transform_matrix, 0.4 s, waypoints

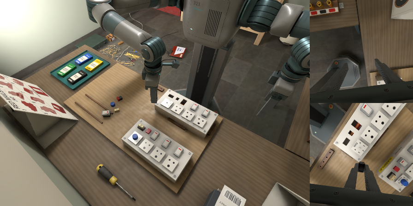R 559 0 122, 2 -1 -100, 88 48 1, 21. L 363 417 167, 0 0 -100, 100 0 0, 90. Base. Camera 950 320 727, -48 -39 -79, -60 80 -3
right matrix: -0.480 0.877 0.016 0.559 0.877 0.481 -0.007 0.000 -0.014 0.010 -1.000 0.122; gripper: 0.021
left matrix: -0.002 1.000 -0.001 0.363 1.000 0.002 -0.001 0.417 -0.001 -0.001 -1.000 0.167; gripper: 0.090
base: 0.000 0.000 0.000

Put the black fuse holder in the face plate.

right matrix: -0.007 1.000 -0.003 0.462 1.000 0.007 -0.006 0.032 -0.006 -0.003 -1.000 0.112; gripper: 0.000
left matrix: -0.002 1.000 0.002 0.363 1.000 0.002 0.000 0.417 0.000 0.002 -1.000 0.167
